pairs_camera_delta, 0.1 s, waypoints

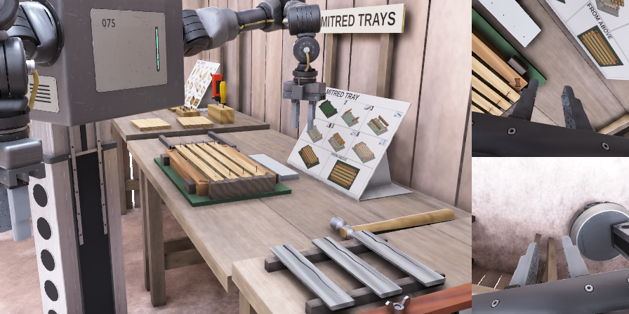R -296 93 606, -1 97 26, -79 -17 59, 34. L 190 -91 1291, 0 97 26, 83 15 -54, 35. Base. Camera 434, 0 -97 -26

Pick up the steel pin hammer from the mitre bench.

R: position x=-1 y=-1 z=+0 rotation rx=-0.3 ry=-0.4 rz=-0.4 | L: position x=+0 y=+0 z=+0 rotation rx=-0.1 ry=+0.5 rz=+0.1 | base forward=+1 left=+0 turn_left=+0.0
